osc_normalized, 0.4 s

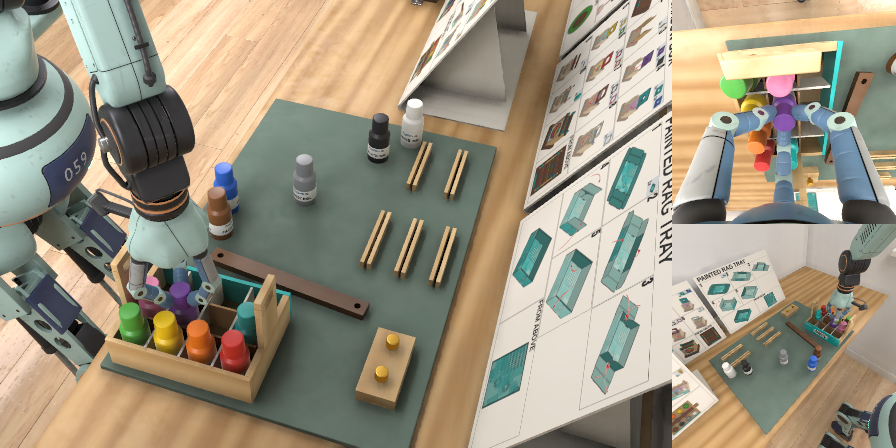R 352 -251 98, 0 0 -100, 61 79 0, 20, tips 0 -18 146, 16 9 146, -16 9 146. Base. Camera 676 -772 821, -17 68 -72, 97 26 2

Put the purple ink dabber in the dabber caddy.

[0.001, -0.001, -0.017, 0.000, 0.000, 0.000, 0.61, 0.000, -0.072, 0.021, 0.090, 0.051, 0.033, -0.095, 0.051, 0.038, 0.000, 0.000, 0.000]
